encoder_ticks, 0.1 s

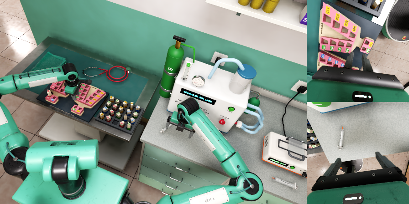R joints 105 55 -88 113 -77 100 -121, 512 -264 256, 0 0 -100, 0 -100 0, 110. L joints 99 63 -102 105 92 -86 -39, 557 368 123, -1 1 -100, -99 -15 1, 27. Torso joints 528. Camera -79 -243 1248, 57 13 -81, 36 -93 11
3238,2677,1048,3338,1175,3181,676,110,3169,2763,892,3248,3099,1069,1605,27,528

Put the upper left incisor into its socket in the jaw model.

3239,2677,1048,3338,1176,3181,676,110,3154,2689,911,3256,3103,1075,1730,27,528
